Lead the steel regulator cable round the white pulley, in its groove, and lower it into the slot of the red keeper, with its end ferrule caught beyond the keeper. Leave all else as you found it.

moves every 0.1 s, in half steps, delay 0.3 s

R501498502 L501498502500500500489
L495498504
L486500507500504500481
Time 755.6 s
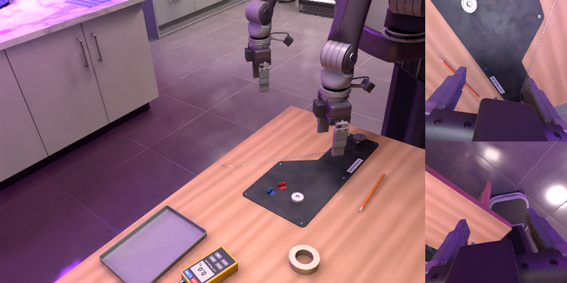C536 R527651537501600501489500599094e565544568 L562652451501600501488499599094e586533475

R503498503 L466502512501508502500
L441506519499512504489
L420510525499516504500
L404514528500518506489
L396516531502520506500
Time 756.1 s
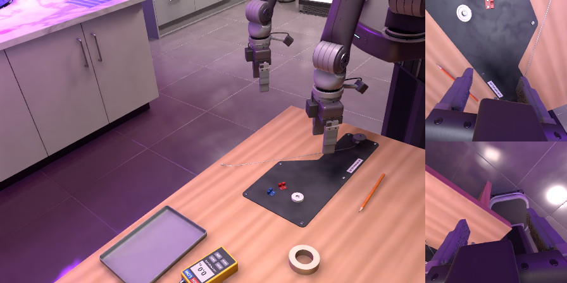C536 R527651537501600501489499599094e565544568 L558653452500600501491499600073e584535476

L395516532500520506489
L396520531501520508500
L396522531501520508490
L396526531498520507500
L398528530498520507500
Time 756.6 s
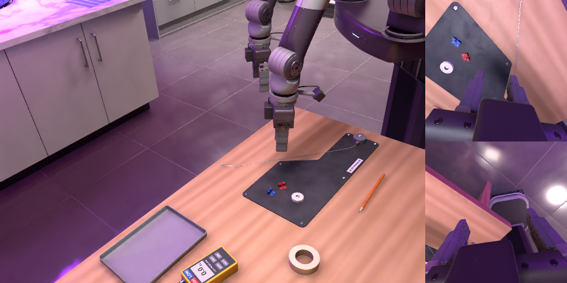C536 R527651537501600501489499599094e565544568 L530658460497600502510499599040e570544481

L404534528499520509500
L413538525499518509500
L435534519498514507500
L461526514499510504500
L481514507499506504500
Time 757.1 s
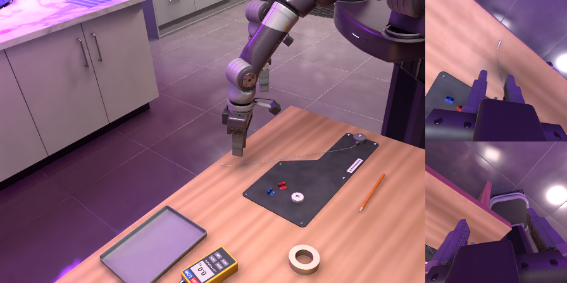C536 R527651537501600501489500599094e565544568 L505666467493600503527499596030e558563487

hold
hold
hold
L501498502
hold
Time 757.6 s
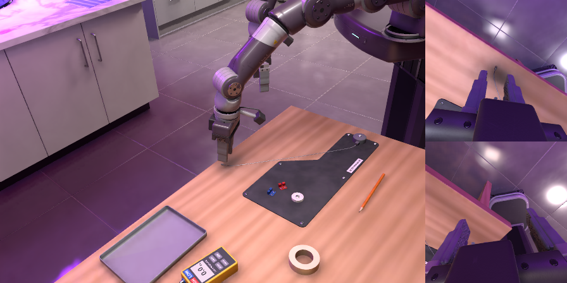C536 R527651537501600501489499599094e565544568 L494672469490599503535501594030e554575489

L501500502
L499504503
L499506503
L498506505
L497506503499500498500
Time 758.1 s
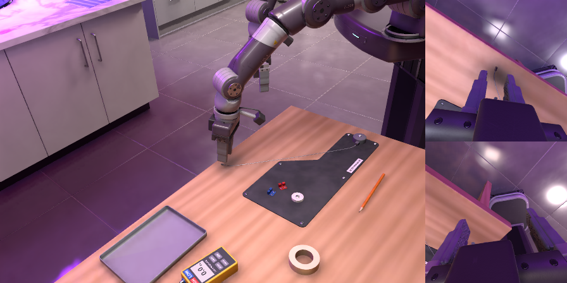C536 R527651537501600501489499599094e565544568 L494672469490599503534501594030e554575489

L497508503
L497508503
L499506503
L499504503
L499506503
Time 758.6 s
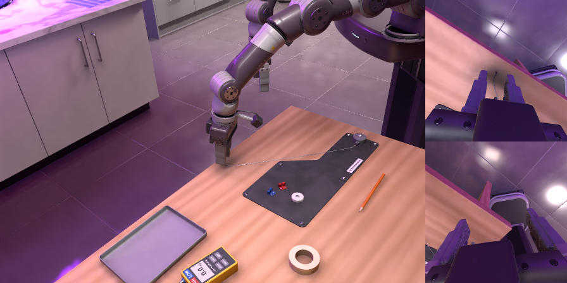C536 R527651537501600501489499599094e565544568 L493675470491600503534501594030e553580489

L497506503
L497506503
L497504503
L497504503
L499504504
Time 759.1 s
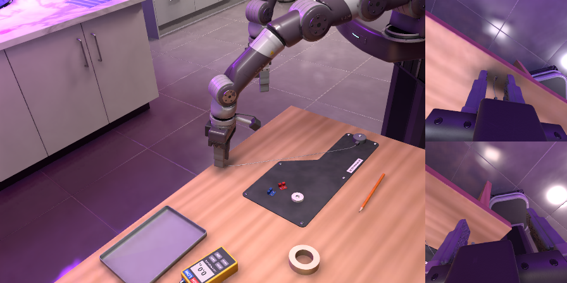C536 R527651537501600501489499599094e565544568 L492677470491600503535501594030e553584490

L499504503
L499506503
L497506503
L497504503
L503496503
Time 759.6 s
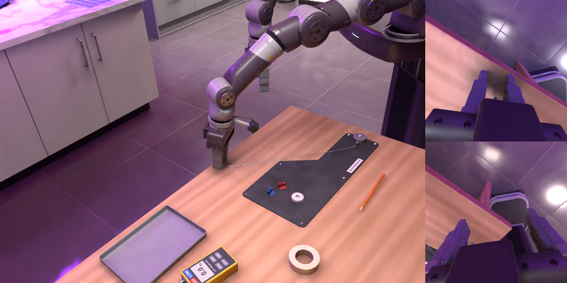C536 R527651537501600501489499599094e565544568 L490679470491600503534500594030e553588490

hold
hold
hold
hold
hold
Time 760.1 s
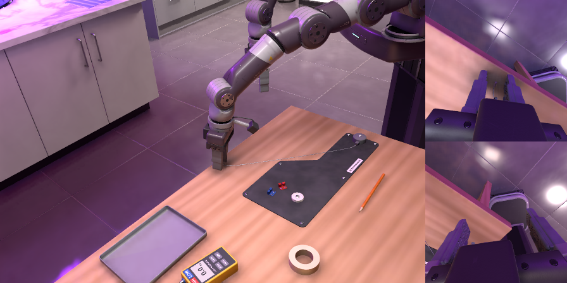C536 R527651537501600501489499599094e565544568 L490680470491600503535500594030e553589490

hold
L503496501500500500470
hold
hold
hold
hold
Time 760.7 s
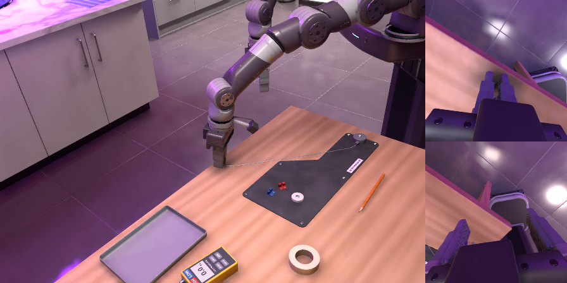C536 R527651537501600501489499599094e565544568 L490679470491600503535500594003e553589490

hold
hold
hold
L504496505
L506494506
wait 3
L504482499
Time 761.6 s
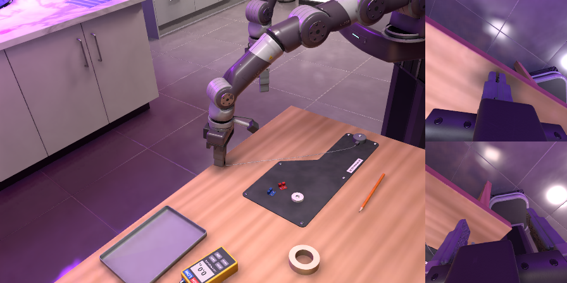C536 R527651537501600501489499599094e565544568 L490679470491600503534501594003e553588490

L505464492500498500500
L513448470500496500500
L521442448499492503500
L532450429499490503500
L538464418500488500500
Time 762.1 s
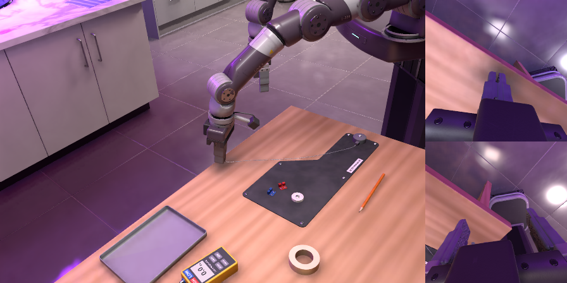C536 R527651537501600501489499599094e565544568 L491674469490600503534501594003e553584490

L543480412503488501500
L545488413502488506500
L550494416502486510500
L554494419502486512500
L557500422502488512500
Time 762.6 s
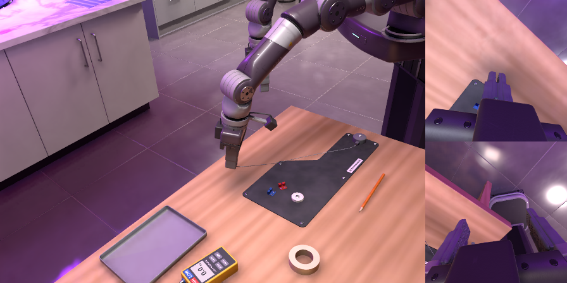C536 R527651537501600501489499599094e565544568 L500665447488599503524500597003e559574479

L556510425502488510500
L548530438500488506500
L537546455499492504500
L523544477499496503500
L511532494498498501500
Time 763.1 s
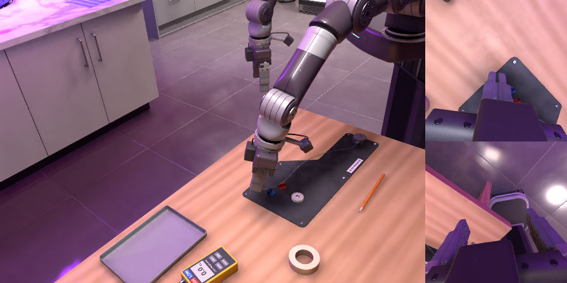C536 R527651537501600501489500599094e565544568 L513666427478597503513499599003e569572465

L504514501
hold
hold
hold
L495484498499492498500
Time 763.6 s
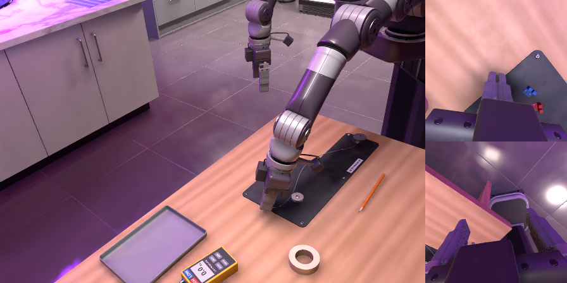C536 R527651537501600501489499599094e565544568 L518676421476597502509500600003e572580461

L488470491499482496500
L484460485498474494500
L485456482498468494500
L496464476499464496500
L510472469499464498500
L529484462500466500500
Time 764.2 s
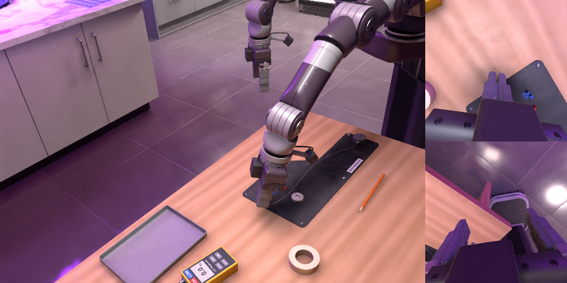C536 R527651537501600501489499599094e565544568 L515670418479598498494501600003e571580462

L540492458498468501500
L546500456498470501500
L544510458498472501500
L531528469496478501500
L517544481496486501500
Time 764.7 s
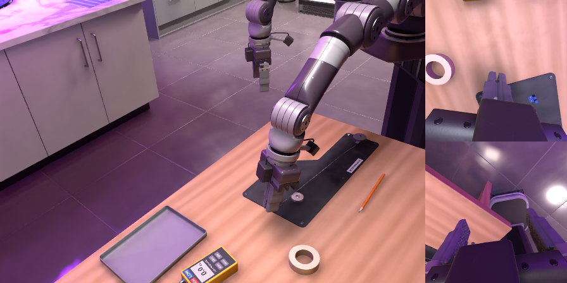C536 R527651537501600501489499599094e565544568 L520665407482598491462502593003e573579460

L507542491496492501500
L502530499495496504500
L501512502
hold
hold
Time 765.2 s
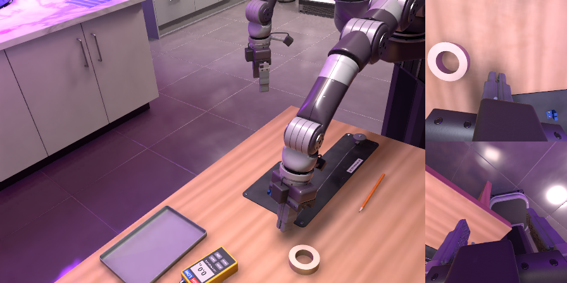C536 R527651537501600501489499599094e565544568 L526675401483598487449503586003e576587457

hold
L501498502
hold
hold
hold
hold
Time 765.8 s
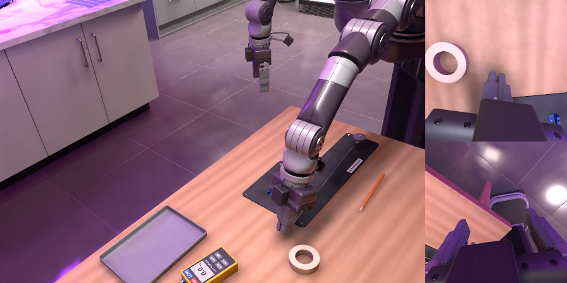C536 R527651537501600501489499599094e565544568 L526676401482597486448503586003e576588457

L490500512498504501500
L477502523498510501500
L469500532497518499500
L466498536497524499500
L471498538499530498500
L474498539499536498500
L478498540499538498500
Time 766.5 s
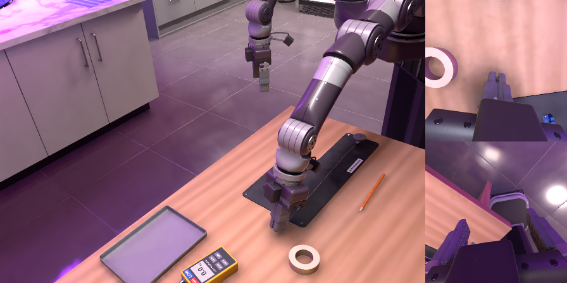C536 R527651537501600501489499599094e565544568 L522676405482597486455504589003e574588459

L481498543501536497500
L486498543501536496500
L488498545502536493500
L493496545502536493500
L497494546502536493500
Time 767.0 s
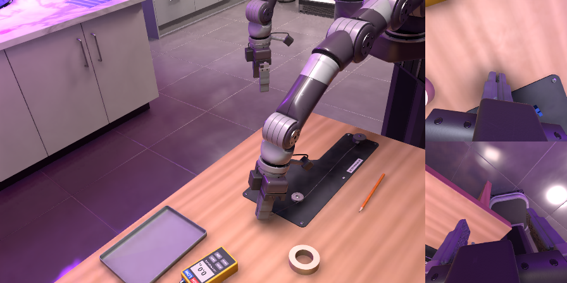C536 R527651537501600501489499599094e565544568 L514677415481598492485505599003e570588463

L500488547502536493500
L504486545502536493500
L509484543502536493500
L511484543502538493500
L515488541502538495500
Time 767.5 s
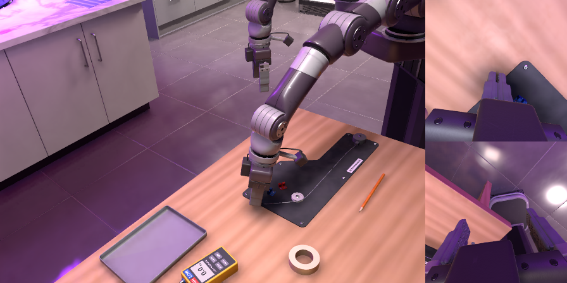C536 R527651537501600501489499599094e565544568 L512676426485599499520504598003e567584466

L519494540502536495500
L521496539501536496500
L522498537499536496500
L525498534499536498500
L526496531499536498500
